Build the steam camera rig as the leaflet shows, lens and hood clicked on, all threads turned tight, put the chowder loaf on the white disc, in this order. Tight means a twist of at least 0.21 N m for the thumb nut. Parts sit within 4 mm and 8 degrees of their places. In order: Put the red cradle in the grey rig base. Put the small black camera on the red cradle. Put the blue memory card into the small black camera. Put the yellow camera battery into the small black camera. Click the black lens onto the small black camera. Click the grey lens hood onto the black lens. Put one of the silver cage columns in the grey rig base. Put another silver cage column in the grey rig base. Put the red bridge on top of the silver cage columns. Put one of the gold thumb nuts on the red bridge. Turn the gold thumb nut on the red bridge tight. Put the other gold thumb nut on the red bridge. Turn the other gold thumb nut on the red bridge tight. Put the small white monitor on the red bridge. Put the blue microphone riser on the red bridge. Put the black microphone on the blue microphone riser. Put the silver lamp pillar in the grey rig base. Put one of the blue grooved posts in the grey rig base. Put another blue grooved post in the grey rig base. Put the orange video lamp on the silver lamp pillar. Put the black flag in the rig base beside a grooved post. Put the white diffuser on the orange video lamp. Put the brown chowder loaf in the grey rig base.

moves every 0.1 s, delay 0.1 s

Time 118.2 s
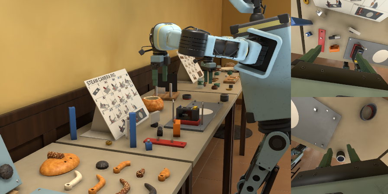C513 R600607785505600500467501594054e669539807 L516577635500600500539500592110e545528563

R534510506501517476500
R537510505502518474500
R537510505502518473500
R536510505502518473500
R533510504502517476500
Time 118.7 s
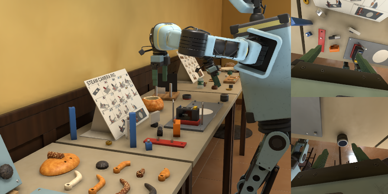C513 R618612788547588495500506600075e664541808 L516577635500600500539500592110e545528563

R528511503501515479500
R516511502500509487500e492503500
R506511500500503495500
R501506500
R500502500
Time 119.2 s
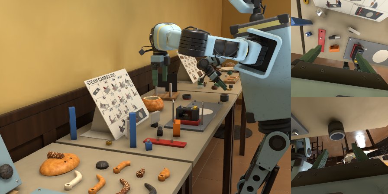C513 R630618789569570484522500597075e660544807 L516577635500600500539500592110e544528563

hold
hold
hold
R500504500
R500508500
R500513500501500500500
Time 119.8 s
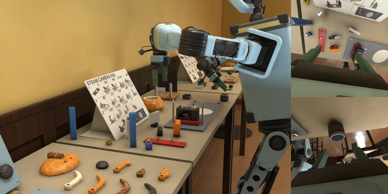C513 R630620789569571484522500597075e659545807 L516577635500600500539500592110e544528563

R500517500
R500519500
R500519500
R499518499500500500500
R500517500
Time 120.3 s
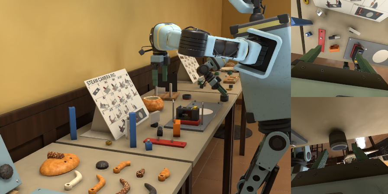C513 R630628789569571485522499597075e656548807 L516577635500600500539500592110e544528563

R500514500
R500510500
R500505500
R500502500
hold
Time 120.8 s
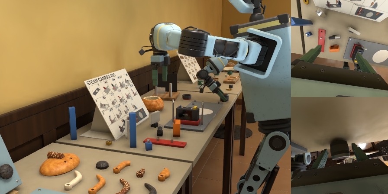C513 R630635789569570485522499598075e654551806 L516577635500600500539500592110e544528563

R500500500500500500460
R500500500500500500460
R500500500500500500460
R500500500500500500460
R500500500500500500490
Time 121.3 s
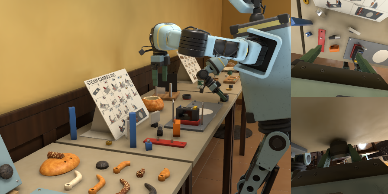C513 R630635789569570485522499598052e653551806 L516577635500600500539500592110e544528563

R500500500500500500490
R500500500500500500490
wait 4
R500494500 L503504502501500500460
R500488500 L507508504502500499460
R500478500 L513515506503500498460
R499470499e509486502 L519523509505500497460
R495470492498498503500 L526531514508500497460
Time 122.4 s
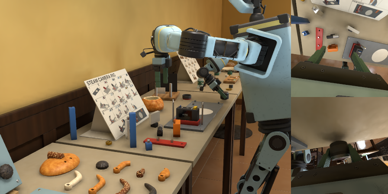C513 R630629789569571485522499598052e656549807 L519581637502600503538497592077e545530563

R488476482494496506500 L531538517509500496460
R479486468490493511500 L534541518510501495460
R471495456487490516500 L535542518511501495466e502517496
R467499449485488518500 L535541518511500496500
R465499447484487520500 L534539517510500496500
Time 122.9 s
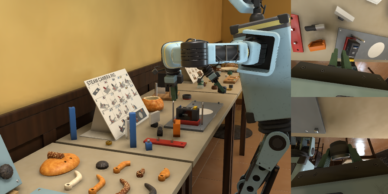C513 R619619773556580480508518598052e654545807 L538604647509597521538477589000e545540560

R464499446483488520500e481501497 L527533514508500497500
R464499445483488520500e478502496 L519527510506500498500
R464498445484488520500e477505495 L510520506
R464498445484488521500e476509494 L504514502501501499500
R463497446485487522500e475509493 L500506500
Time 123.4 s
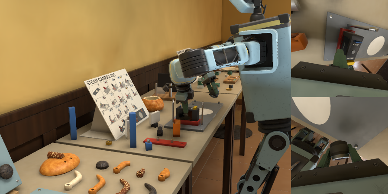C513 R602619747533588467477542588052e644547805 L548619653513594531537466587000e545547561

R464498446488487522500e472511491
R464497446490488524500e470511488
R463497446491488525500e469511486 L500500500
R463497446492488525500e468512483
R463496446493488526500e468513480
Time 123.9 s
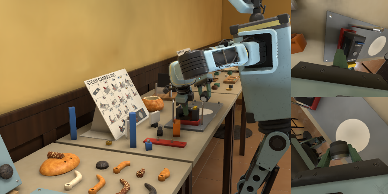C513 R582618717506588453439541568052e629552799 L548620653514594531538466586000e545548561

R463496446493488526500e469515478
R464497446493488525500e470517476
R465499449493488524500e472519474
R468503454493489522500e477520475
R477514466495493516500
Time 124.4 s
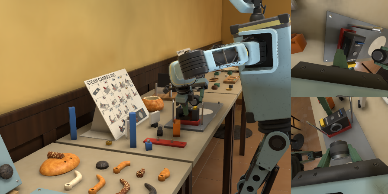C513 R561617685478576439411510544052e609563784 L548620653514594531538466586000e545547562

R487523480497496510500
R494522491
R498516498500500502500
R500508500
hold
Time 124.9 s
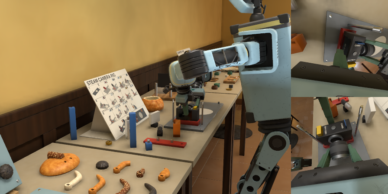C513 R556625678473571435408500539052e608570779 L548620653514594531538466586000e545547562

hold
hold
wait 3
R500501496500499500500 L500503502500499500500
R500503492500498500500 L500505504500498500500
R499503490500498500500 L500506505500497500500
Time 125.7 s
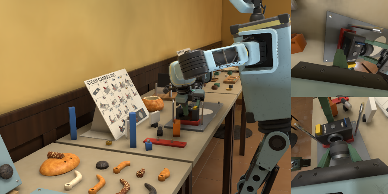C513 R556626677473571435408500538052e607570778 L548621653513594531537466586000e544548562

R499501491 L501505506
R499500493 L502503506500499500500
R498500495 L501501505
R497500495
R497501494
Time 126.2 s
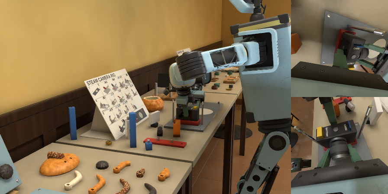C513 R556627673474571435407500537052e605571775 L548623655512594531535467588000e543549565

hold
R499501496
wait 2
R499501495 L502501503
R498501494 L502501504
R498501493 L502501505
R497501492 L503501507
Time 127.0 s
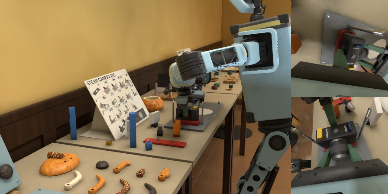C513 R555627673474571435407500537052e605571775 L548623655512594530534467588000e543549565

R497501491 L503501507
R497501490 L503501508
R496502489
hold
hold
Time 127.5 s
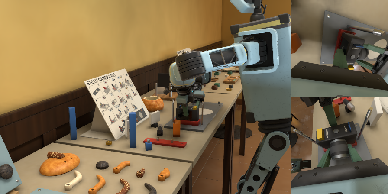C513 R555627672474571435407500537052e604571775 L548623656512595529534468588000e543549566

hold
R496502489
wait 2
R497502491 L503501506
R498502493 L502501504
R499502496 L501501501
R500501499 L500501498
R501501501 L499499496
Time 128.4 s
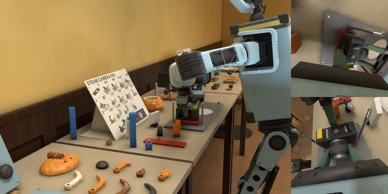C513 R555627672474571435407500538052e605571775 L548623655512595530535467588000e543549565

R502501503 L498497494
L497496495
R501501502 L498497496
hold
hold
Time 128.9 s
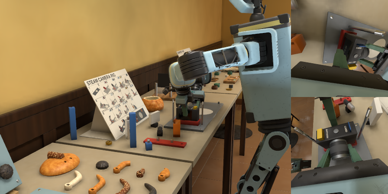C513 R556627673474570434407500537052e606572776 L547622653513594532535466587000e545548562

hold
R500501500
R500501499501499500512
hold
R500501499500500500500
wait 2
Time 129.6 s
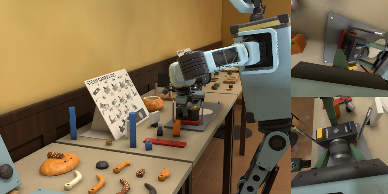C513 R556627673474571434407500537064e605572775 L547622653513594532535466587000e545548562

hold
R500495500 L499498497499500500500
R500489500e497491502 L497494494497500501500
R500481500 L495487489493500503500
R500474500500500499500 L493482484490500504500
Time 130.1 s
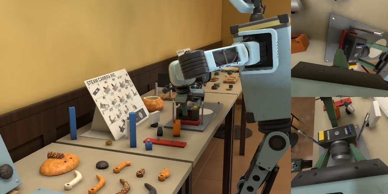C513 R555624673474571434407500537064e605570776 L547620651512595528535469589000e545548561

R500470503500501499500 L490476479488500505500e500482498
R501472507499503497518 L489473476486500505500
R502482519496510492500 L490475478487500505500
R503491531493517486500 L492479482489500504500
R504499540492521482500 L495485488492500503500
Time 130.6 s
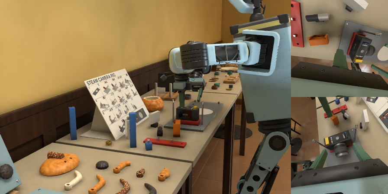C513 R556611679473570435412510547082e606563780 L542606639503600507536493593000e545539560

R504503545492524481500e533498526 L497491493495500502500
R504504545491525481500e535497525 L498497496
R504504545491524481500
R504505545491524480500
R504504545491524480500
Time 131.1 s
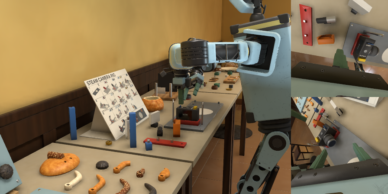C513 R558612703468571437451545575082e624563794 L541603637501600500536499593000e546537560

R504504545490524481500
R504504546490524481500
R504503546490524481500e530492511
R504504545489524482500e528491510
R504504545489524482500 L500500500
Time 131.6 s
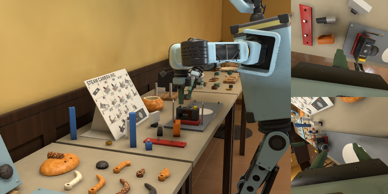C513 R561614731464571439514569571082e645559803 L541603637500600500536499593000e546537560

R504505545489525482500
R503503545489525482500
R504504546489524482500 L500500500
R504504546489524482500
R504504545488524482500
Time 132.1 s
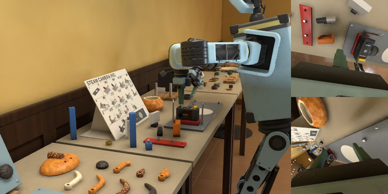C513 R563616756461571442565566537082e657557806 L541603637500600500536499593000e546537560

R504503545487524483500
R504504546488524483500
R504504546487524483500e507494501
R503503545487525484500
R503503545487525484500
